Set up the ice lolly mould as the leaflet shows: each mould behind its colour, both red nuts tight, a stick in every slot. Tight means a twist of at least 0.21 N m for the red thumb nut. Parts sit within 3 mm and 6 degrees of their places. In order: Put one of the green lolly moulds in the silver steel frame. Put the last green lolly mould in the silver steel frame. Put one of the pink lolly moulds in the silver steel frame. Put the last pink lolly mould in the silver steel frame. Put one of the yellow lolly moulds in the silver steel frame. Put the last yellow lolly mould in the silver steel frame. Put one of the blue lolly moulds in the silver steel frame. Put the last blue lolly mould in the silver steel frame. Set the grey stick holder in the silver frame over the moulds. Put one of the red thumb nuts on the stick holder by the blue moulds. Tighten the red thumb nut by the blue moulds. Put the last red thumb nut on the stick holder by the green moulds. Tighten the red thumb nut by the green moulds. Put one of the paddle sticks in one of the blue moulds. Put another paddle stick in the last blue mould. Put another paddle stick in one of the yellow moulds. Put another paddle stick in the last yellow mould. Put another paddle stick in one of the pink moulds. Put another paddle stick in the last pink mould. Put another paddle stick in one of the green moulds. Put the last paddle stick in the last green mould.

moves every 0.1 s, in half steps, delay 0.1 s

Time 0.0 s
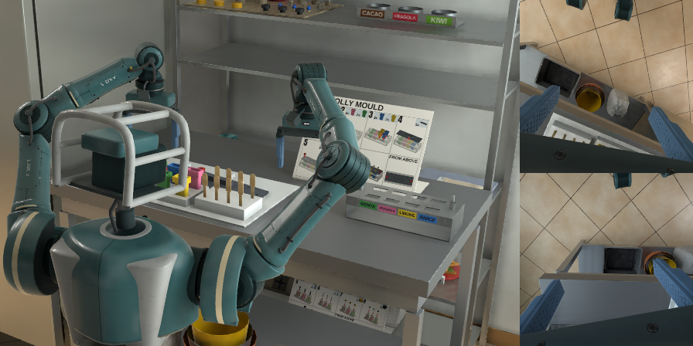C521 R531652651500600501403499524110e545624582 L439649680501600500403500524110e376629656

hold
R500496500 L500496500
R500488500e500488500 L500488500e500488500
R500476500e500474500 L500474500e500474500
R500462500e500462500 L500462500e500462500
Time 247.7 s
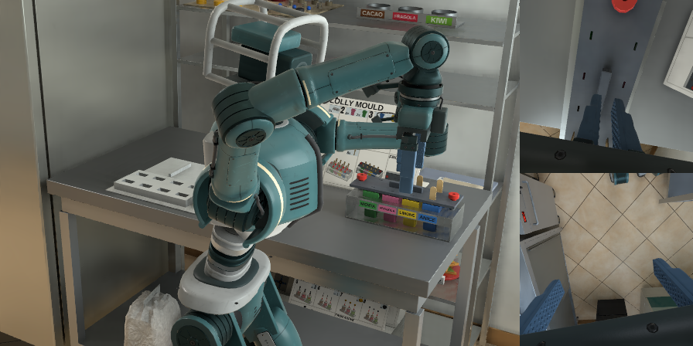C521 R568610535501600500532499595110e498583528 L605691755500600501549499587014e608639680

L387500501
L387500501
L387500501
L387502501e500502547
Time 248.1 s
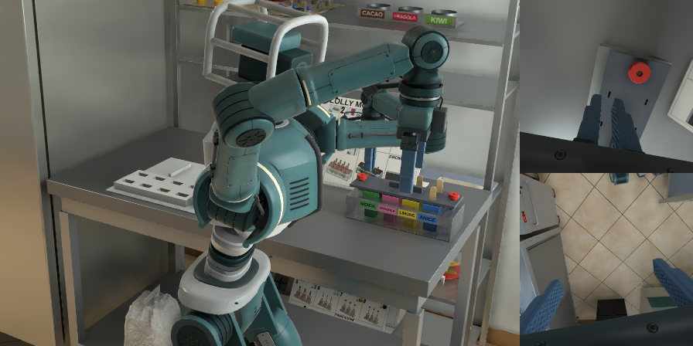C521 R568610535501600500532499595110e498583528 L581691755500600501549499587014e608639683

L389502502e498506560
Re498498499 L389500502
L389500502
L388502499
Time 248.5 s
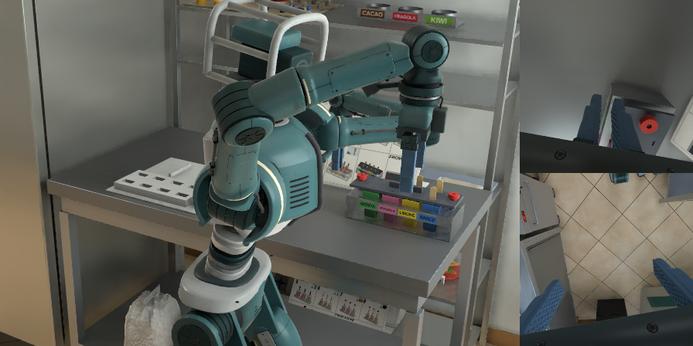C521 R568611535501600500532499595110e498583527 L555691755499600500549500587014e607640701

L387500501
L387500501
L387500501
L389500502
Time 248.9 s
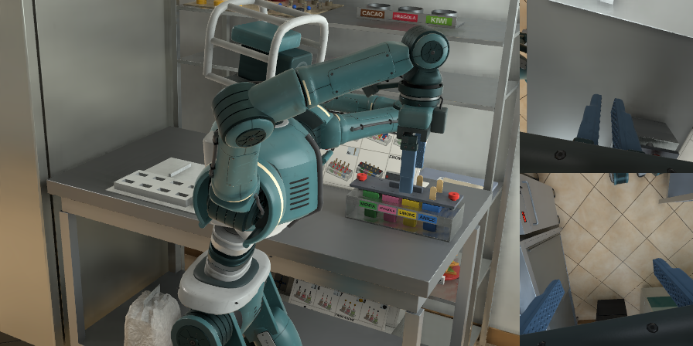C521 R568610535501600500532499595110e498583528 L534691755499600500549500587014e602638716

L387502501
L389502502
L389500502
L389500502
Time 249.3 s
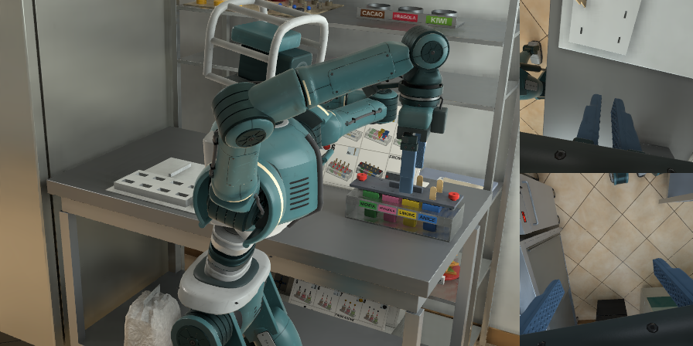C521 R568610535501600501532499595110e498583528 L511691755500600500549500587014e587638739

L387500501
L392502501
L412512500
L435522500
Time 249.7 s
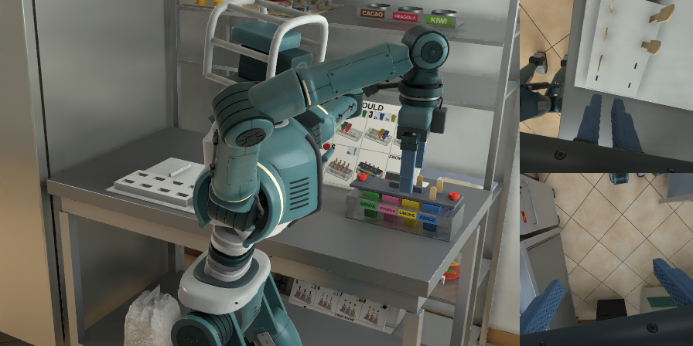C521 R568610535501600501532499595110e498583528 L488692755500600500549501587014e566640755

L463526501
L485524499
L497514501
L500506500
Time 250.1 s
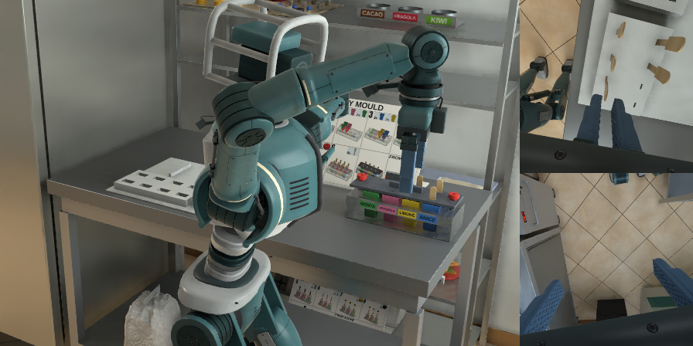C521 R568610535501600500532499595110e498583528 L481697755499600500549501587014e556641759

hold
hold
L501512498
L501526498
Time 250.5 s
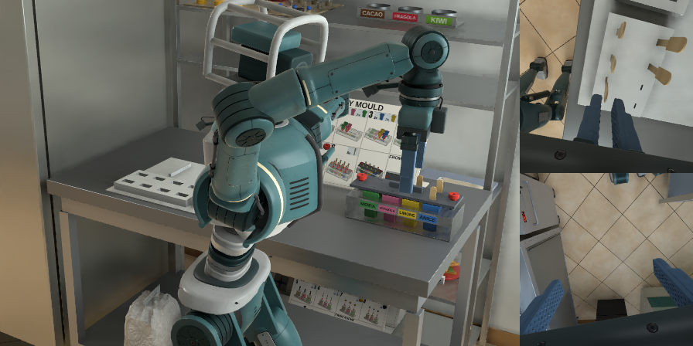C521 R568610535501600500532499595110e498583528 L481697756499600500549501587014e556641759

L503540499
L500548500
L500540500
L500524500
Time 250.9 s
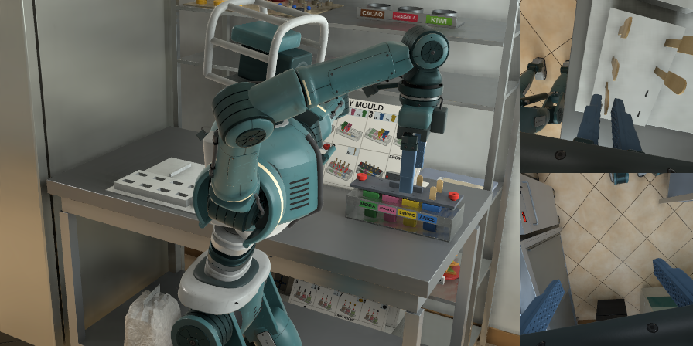C521 R568610535501600500532499595110e498583528 L481706755499600500549500587014e556641759

L500510500
hold
hold
L500500500500498500486
hold
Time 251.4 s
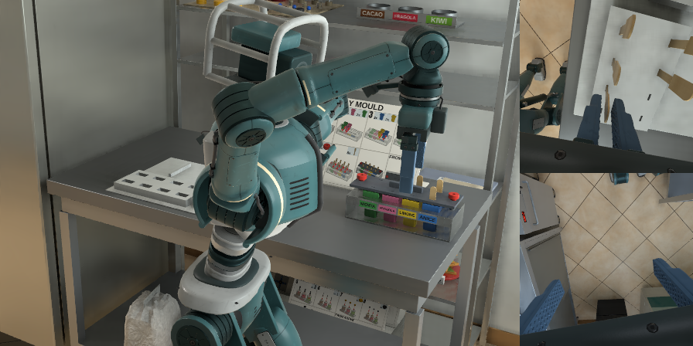C521 R568610535501600500532499595110e498583528 L481708755499600500549501587014e556642759

L500500500500500500500
hold
hold
hold
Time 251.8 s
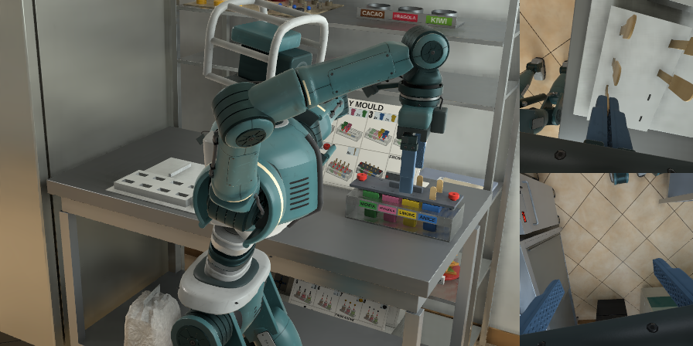C521 R568610535501600500532499595110e498583528 L481708755499600500548501587001e556642759

L500484500
L502462501
L503428499
L507404499
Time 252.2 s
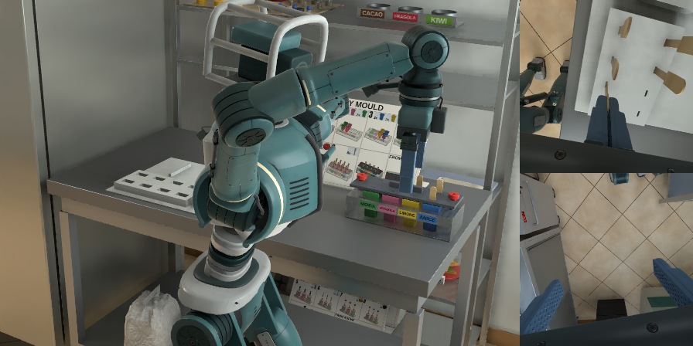C521 R568610535501600500532499595110e498583528 L481703755499600500548501587001e556641759

L524394497
L545400496
L573422493
L595446490
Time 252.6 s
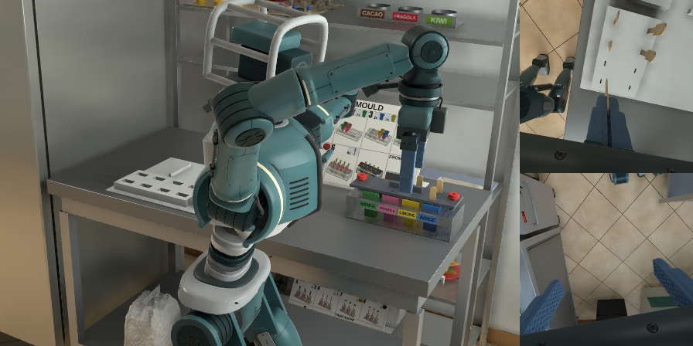C521 R568610535501600500532499595110e498583528 L490680754499600500548501588001e565640755

L609470489
L615488487e605492421
L617498486e612476400
L617500486e603456382
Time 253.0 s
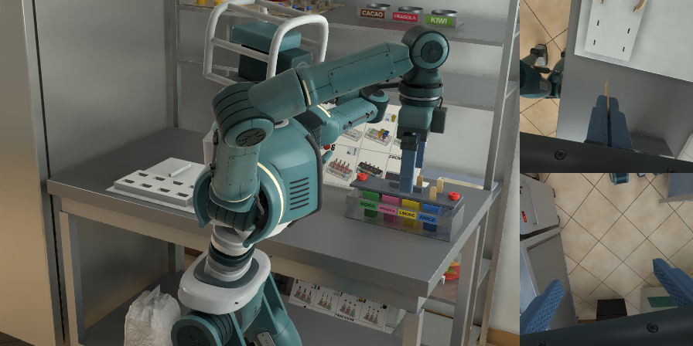C521 R568610535501600500532499595110e498582528 L511676752498600500548501588001e581639745

L617500486e590464373
L615498487e575472367
L615498487e559486368
L616500488e542486369
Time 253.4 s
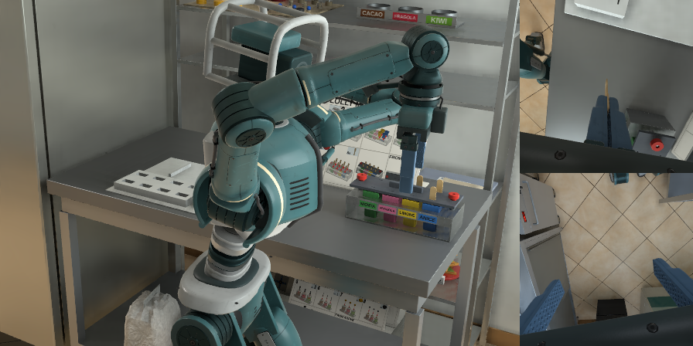C521 R568610535501600500532499595110e498583528 L535676750498600501548500588001e600632719

L616500488e529490373
L616500485
L615500487e507498394
L615500487e499492405
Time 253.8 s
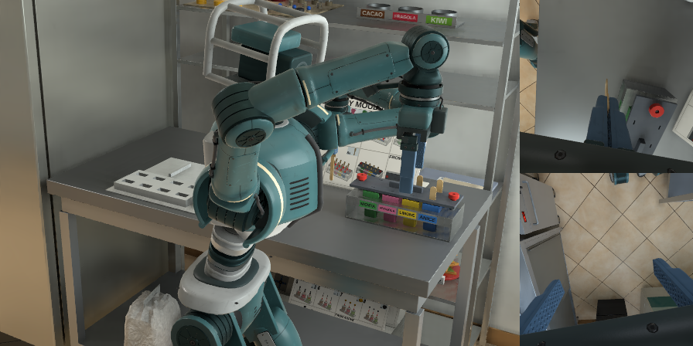C521 R568610535501600500532499595110e498583528 L559676747498600501548500588001e607631692

L616498488e495496419
L615498487
L616500488
L616500488
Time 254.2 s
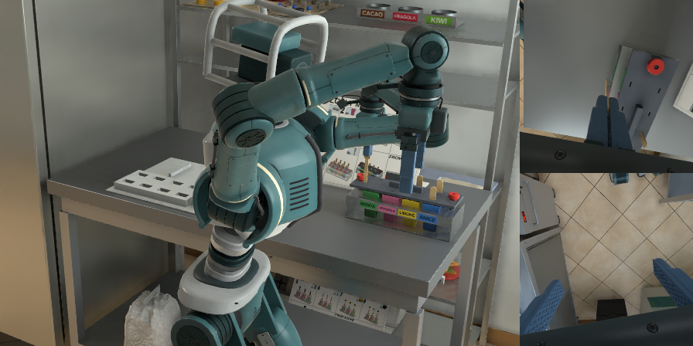C521 R568610535501600500532499595110e498583528 L584676744499600501548500587001e607632674

L614500489e491482466
L609502489e492480476
L595510490e497494489
L571524494
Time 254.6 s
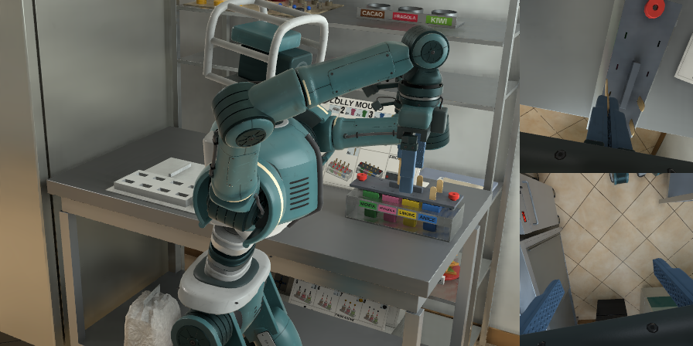C521 R568610535501600500532499595110e498582528 L607676741499600501548500587001e605631667

L541528499
L517524502
L504514502
hold
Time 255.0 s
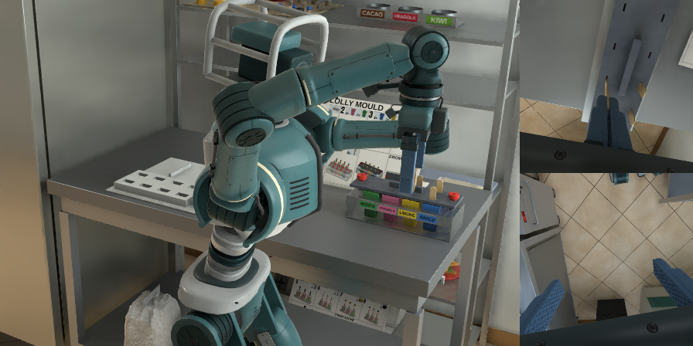C521 R568610535501600500532499595110e498582528 L615682741499600501548500588001e605633666

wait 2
L500504500
L500510500
L498514499
L498514499
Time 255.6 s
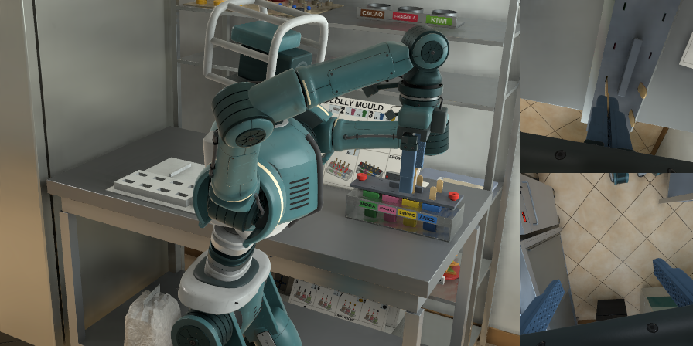C521 R568610535501600500532499595110e498582528 L615683741500600501548499588001e605634666

L499510502
hold
hold
hold
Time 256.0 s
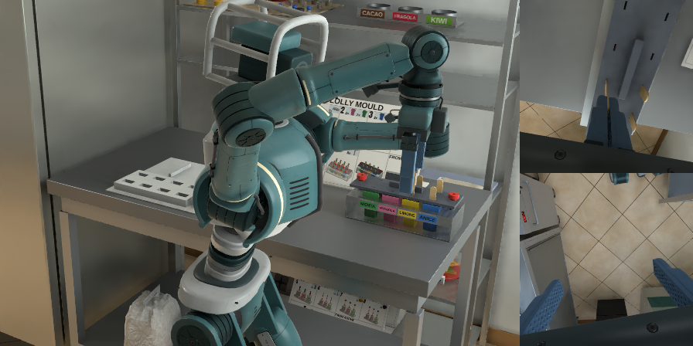C521 R568610535501600500532499595110e498582528 L615685741499600501548499587001e605635666

L500512500
L500528500
L500548500
L500562500
L500560500
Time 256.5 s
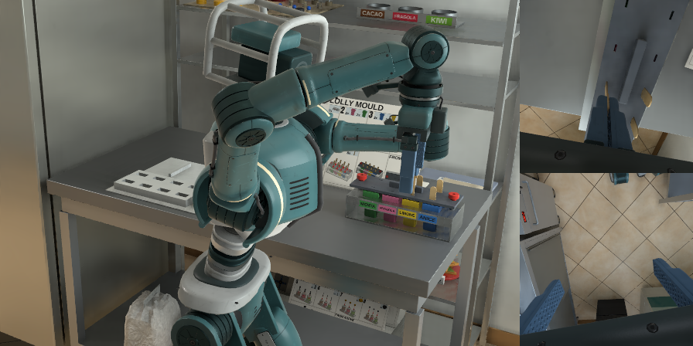C521 R568610535501600500532499595110e498582528 L615690741499600501548500588001e606638666

L500550500
L500532500
L500520500
L500510500
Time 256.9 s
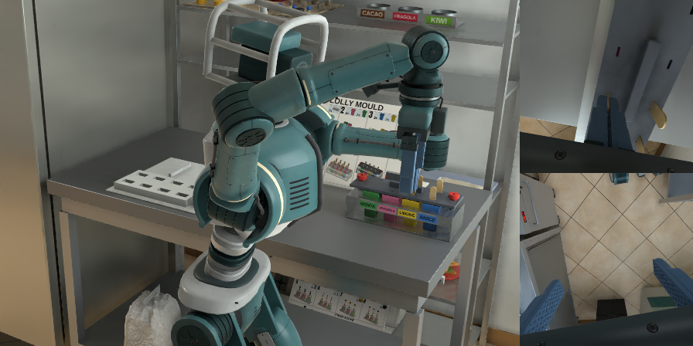C521 R568610535501600500532499595110e498582528 L615701741499600501548500587001e606644666

L500506500500500500514
L500502500500500500513
hold
hold
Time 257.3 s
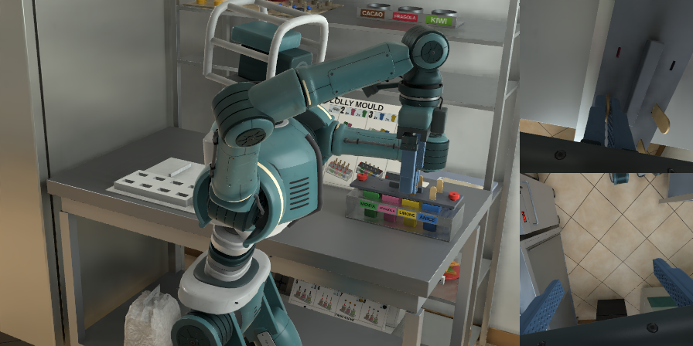C521 R568610535501600500532499595110e498582528 L615702741499600501548499587014e606644666

hold
hold
L500484500
L497466501
L482448504
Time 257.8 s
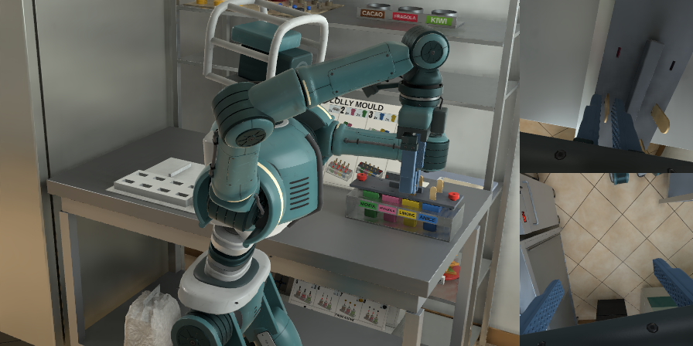C521 R568610535501600500532499595110e498582528 L615701741499600501548499587014e606644666

L459444510
L430460518
L406486526
L393500528
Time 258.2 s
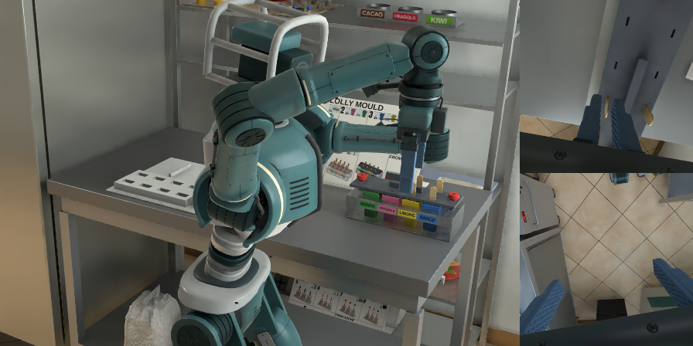C521 R568610535501600500532499595110e498582528 L607691743500600501548499587014e606639667

L393502528
L394500527
L393500528
L393500528
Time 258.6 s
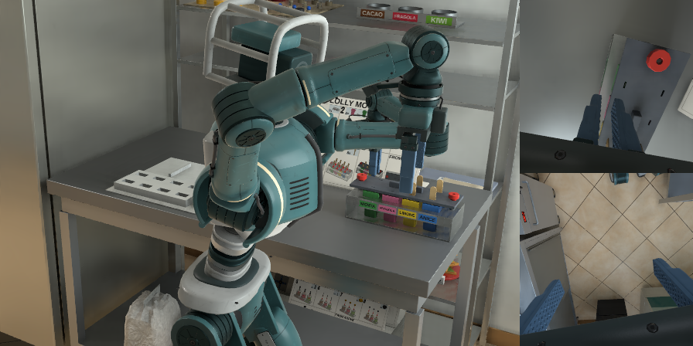C521 R568610535501600500532499595110e498582528 L584691749500600501548500587014e608638677

L393500528
L393500528
L393502528
L393502528
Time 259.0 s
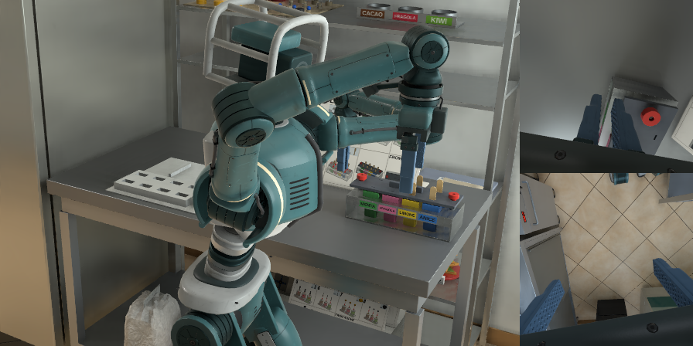C521 R568610535501600501532499595110e498583528 L562691755499600501548500587014e608636695

L393500528
L393500528
L393500528
L393500528
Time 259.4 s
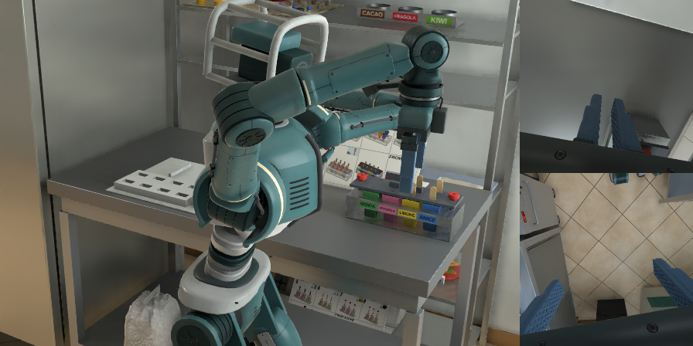C521 R568610535501600501532499595110e498583528 L536691761499600500548500587014e598635723

L393500528
L393500528
L393502528
L393502528
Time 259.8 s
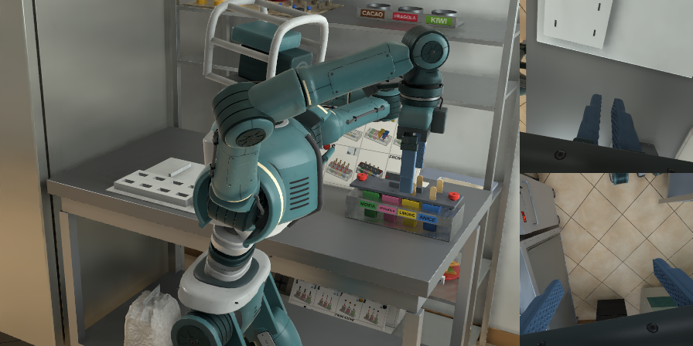C521 R568610535501600501532499595110e498583528 L514691767499600500548500587014e582636743

L394500527
L394500527
L400502525
L417512522
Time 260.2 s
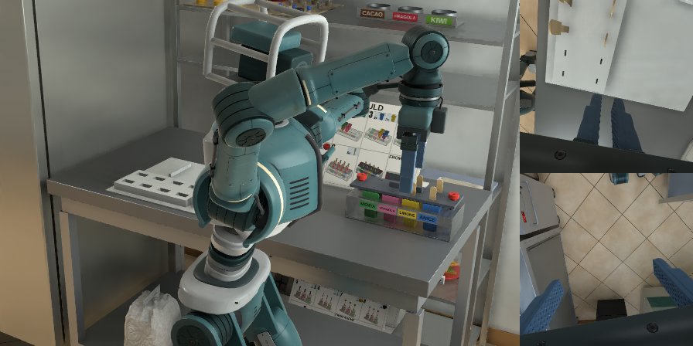C521 R568610535501600501532499595110e498583528 L494691772499600500549501587014e568638754

L438524515
L466528509
L487524504
L497514501
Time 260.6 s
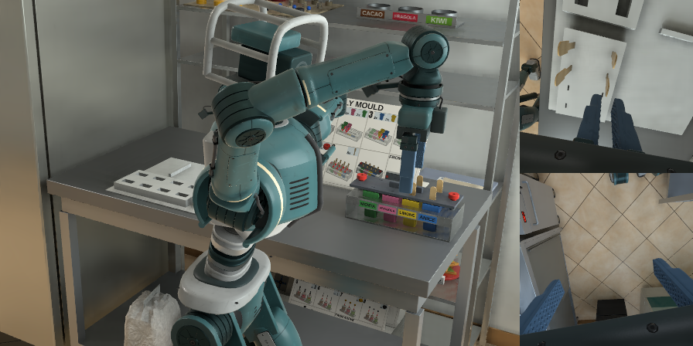C521 R568610535501600501532499595110e498583528 L481695776499600500548501587014e554641760

hold
hold
hold
L502512501
L502526501
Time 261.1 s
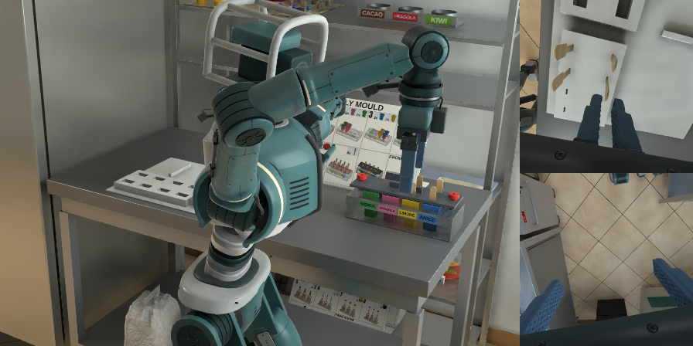C521 R568610535501600500532499595110e498582528 L480697776499600500548500587014e554641760

L502542501
L500548500
L500540500
L500524500
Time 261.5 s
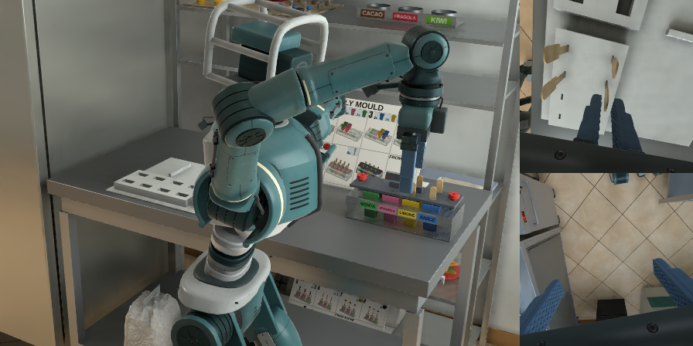C521 R568610535501600500532499595110e498582528 L481706776499600500548500588014e554642760

L500510500
hold
hold
L500500500500500500486
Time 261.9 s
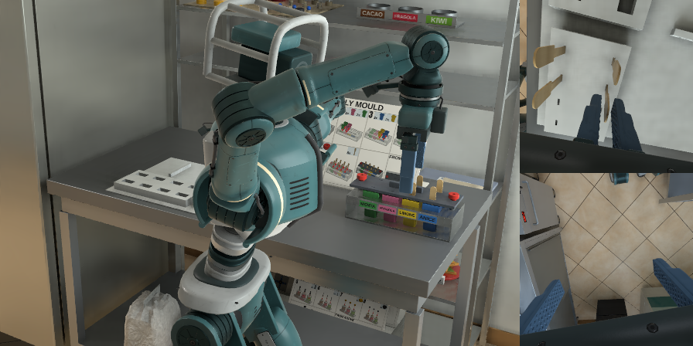C521 R568610535501600500532499595110e498582528 L481708776499600500548500587014e554642760

hold
hold
hold
hold
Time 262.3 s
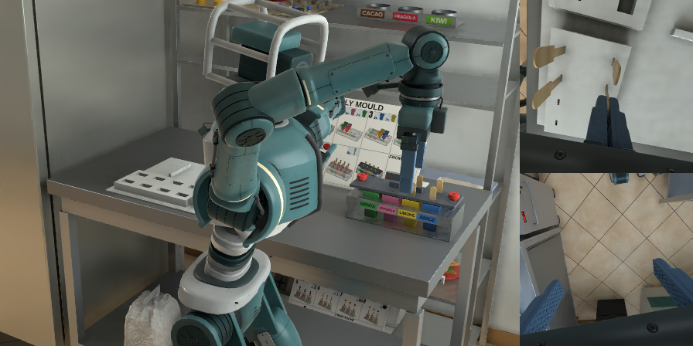C521 R568610535501600500532499595110e498582528 L481708776499600500548500588001e554642760

hold
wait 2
L500484500
L500464500
L502432501
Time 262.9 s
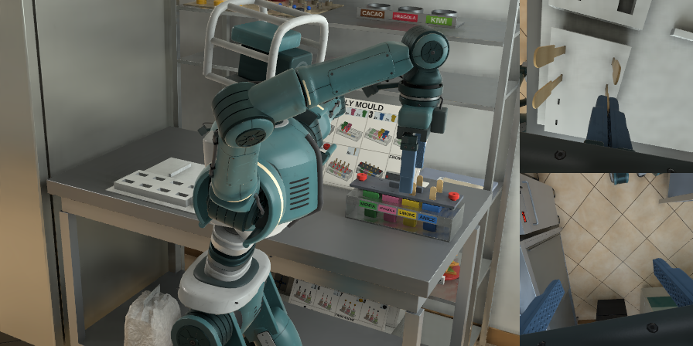C521 R568610535501600500532499595110e498582528 L481707776499600500548500588001e554642760

L507408499
L521396498
L540400496
L566420494
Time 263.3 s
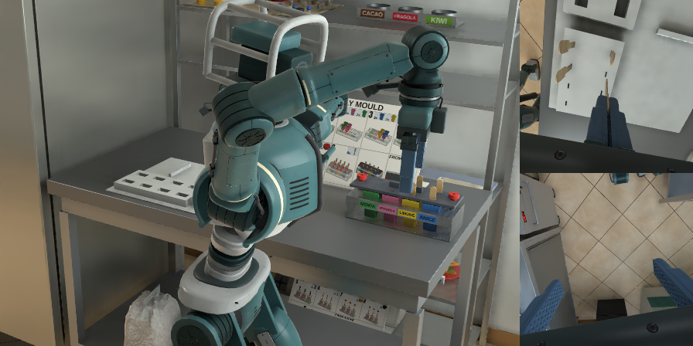C521 R568610535501600500532499595110e498582528 L483689776499600500548500588001e556640759

L588442491
L605468489e585500456
L612486488
L612498488e590492434
